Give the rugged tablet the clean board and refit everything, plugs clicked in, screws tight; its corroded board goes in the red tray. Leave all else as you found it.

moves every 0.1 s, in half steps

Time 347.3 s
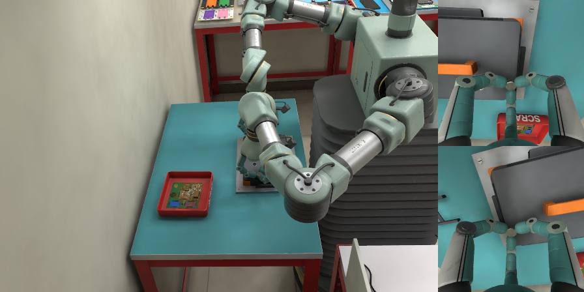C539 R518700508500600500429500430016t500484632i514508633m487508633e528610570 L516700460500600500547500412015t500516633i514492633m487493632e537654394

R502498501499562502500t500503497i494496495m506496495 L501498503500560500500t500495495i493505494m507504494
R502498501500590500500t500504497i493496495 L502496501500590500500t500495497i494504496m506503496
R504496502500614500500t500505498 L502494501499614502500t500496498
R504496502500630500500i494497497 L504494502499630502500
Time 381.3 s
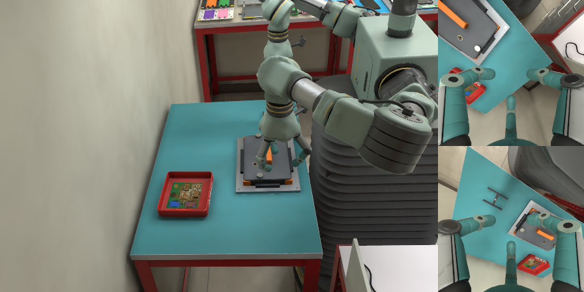C539 R537664530500600500495500400059t500463639i533519640m468519640e538609600 L527664434500600500594500467060t500538640i533481639m467481639e567606376

done
